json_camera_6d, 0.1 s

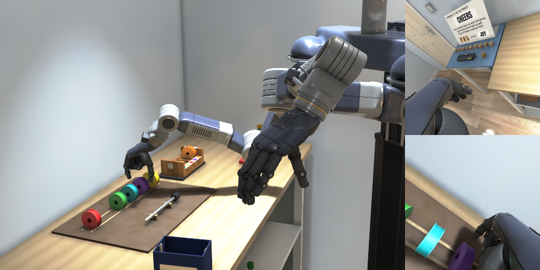R -208 138 1740, 3 96 28, -91 -9 41, 46, tips 15 5 125, 15 87 125, 6 44 74, -10 40 66, -22 39 59. L 123 89 903, 3 96 28, 92 -14 36, 96, tips 15 12 123, 21 -106 124, 4 -106 125, -13 -107 122, -28 -104 102. Base. Camera 682, -3 -96 -28
{"right": {"position": [-0.208, 0.138, 1.740], "rotation": [-0.422, 0.266, -0.867, -0.906, -0.094, 0.412], "gripper": 0.046, "thumb": [0.015, 0.005, 0.125], "index": [0.015, 0.087, 0.125], "middle": [0.006, 0.044, 0.074], "ring": [-0.010, 0.040, 0.066], "little": [-0.022, 0.039, 0.059]}, "left": {"position": [0.123, 0.089, 0.903], "rotation": [-0.389, -0.247, 0.888, 0.921, -0.138, 0.365], "gripper": 0.096, "thumb": [0.015, 0.012, 0.123], "index": [0.021, -0.106, 0.124], "middle": [0.004, -0.106, 0.125], "ring": [-0.013, -0.107, 0.122], "little": [-0.028, -0.104, 0.102]}, "base": [0.000, 0.000, 0.000]}

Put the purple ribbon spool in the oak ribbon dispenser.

{"right": {"position": [-0.206, 0.154, 1.745], "rotation": [-0.422, 0.266, -0.867, -0.906, -0.094, 0.412], "gripper": 0.040, "thumb": [0.014, 0.009, 0.125], "index": [0.015, 0.082, 0.125], "middle": [0.006, 0.044, 0.074], "ring": [-0.010, 0.040, 0.066], "little": [-0.022, 0.039, 0.059]}, "left": {"position": [0.123, 0.089, 0.903], "rotation": [-0.389, -0.247, 0.888, 0.921, -0.137, 0.365], "gripper": 0.096, "thumb": [0.015, 0.012, 0.123], "index": [0.021, -0.106, 0.124], "middle": [0.004, -0.106, 0.125], "ring": [-0.013, -0.107, 0.122], "little": [-0.028, -0.104, 0.102]}, "base": [0.000, 0.000, 0.000]}
